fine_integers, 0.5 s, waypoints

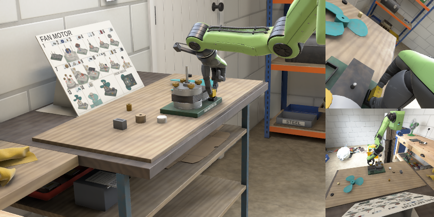R 438 -612 68, -2 -2 -100, -28 -96 3, 9, tips 17 30 124, 15 63 126, 6 45 63, -10 43 55. Base. Camera 149 973 491, 27 -92 -29, -96 -27 -4
43808,-61217,6775,30859,-4444,-297,898,1678,3014,12374,1524,6333,12550,647,4490,6273,-994,4312,5534,0,0,0

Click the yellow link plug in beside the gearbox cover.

43797,-61181,5978,30887,-4382,-280,0,1836,4713,11800,1779,4563,11935,636,4405,6274,-992,4316,5527,-2,0,1
